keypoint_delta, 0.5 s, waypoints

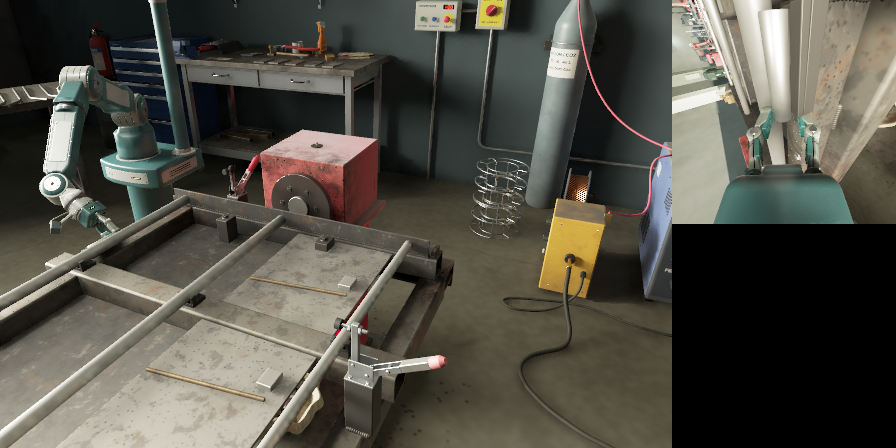R -595 605 1120, 78 50 -38, -45 87 22, 27. Base. Camera 1460, -1 46 89, 100 2 0

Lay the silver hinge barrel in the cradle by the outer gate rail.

R477471535497505501501497500 B500500500
